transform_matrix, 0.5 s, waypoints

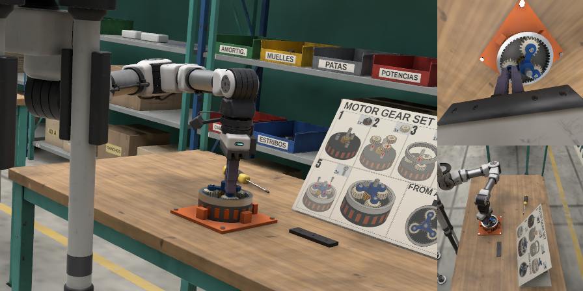R 406 -343 81, 1 0 -100, 86 51 1, 8. Base. Camera -1023 -893 464, 91 37 -19, 39 -92 9
matrix: -0.512 0.859 0.015 0.406 0.859 0.512 0.004 -0.343 -0.004 0.015 -1.000 0.081; gripper: 0.008
base: 0.000 0.000 0.000

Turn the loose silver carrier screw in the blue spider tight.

matrix: 0.315 0.949 0.017 0.404 0.949 -0.315 0.006 -0.343 0.011 0.014 -1.000 0.082; gripper: 0.023
